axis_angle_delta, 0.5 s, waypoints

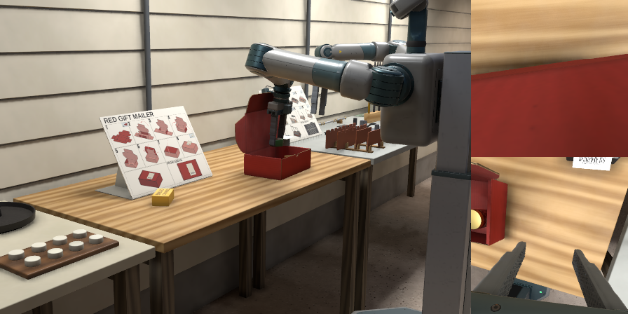R 562 -310 212, 0 18 -98, 1 -98 -18, 72. L 618 -52 114, 11 0 -99, 2 -100 0, 54. Base. Camera -547 1949 534, 55 -81 -21, -82 -57 0

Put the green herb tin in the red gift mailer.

right position: 0.0 0.0 0.0; rotation: -0.98 0.14 0.11 0.1
left position: 0.1 0.0 -8.7; rotation: 0.01 0.01 -1.00 0.5; gripper: 4.8
base: 0.0 0.0 0.0
